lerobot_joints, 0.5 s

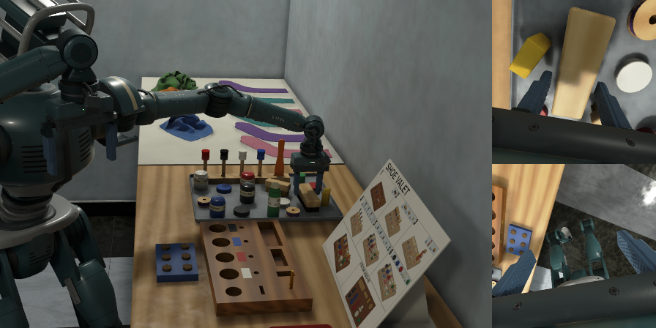R joints 123 30 -83 92 -59 111 -105, 397 -116 398, 0 0 -100, -10 -100 0, 110. L joints 71 84 -89 46 -79 76 -76, 313 735 41, 0 0 -100, -60 -80 0, 58. Torso joints 360. Base. Camera 1328 -725 859, -61 70 -39, 74 67 5
{"right_j1.pos": 122.8, "right_j2.pos": 30.2, "right_j3.pos": -82.8, "right_j4.pos": 91.6, "right_j5.pos": -59.2, "right_j6.pos": 111.3, "right_j7.pos": -105.3, "right_grip.pos": 100, "left_j1.pos": 71.2, "left_j2.pos": 83.7, "left_j3.pos": -89.2, "left_j4.pos": 45.8, "left_j5.pos": -78.7, "left_j6.pos": 76.0, "left_j7.pos": -76.5, "left_grip.pos": 53, "t1.pos": 360.3, "forward.pos": 0.0, "left.pos": 0.0, "turn_left.pos": 0.0}

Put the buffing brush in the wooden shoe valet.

{"right_j1.pos": 122.8, "right_j2.pos": 30.2, "right_j3.pos": -82.8, "right_j4.pos": 91.6, "right_j5.pos": -59.2, "right_j6.pos": 111.3, "right_j7.pos": -105.3, "right_grip.pos": 100, "left_j1.pos": 71.2, "left_j2.pos": 83.8, "left_j3.pos": -89.1, "left_j4.pos": 45.8, "left_j5.pos": -78.8, "left_j6.pos": 76.1, "left_j7.pos": -76.5, "left_grip.pos": 30, "t1.pos": 360.3, "forward.pos": 0.0, "left.pos": 0.0, "turn_left.pos": 0.0}
